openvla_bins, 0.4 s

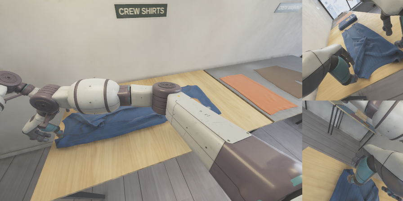R -492 180 504, -1 72 70, -98 14 -15, 40, tips 21 28 153, 30 88 155, 6 88 155. L -571 60 646, 0 71 71, -96 21 -20, 40, tips 21 -28 153, 30 -88 155, 6 -88 155. Base. Head -5 45. Camera 589, 0 -71 -71

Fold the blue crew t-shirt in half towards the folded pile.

112 147 139 128 128 128 85 128 128 128 128 128 128 128 128 128 130 138 143 128 130 129 85 128 128 128 128 128 128 128 128 128 128 128 128 128 128
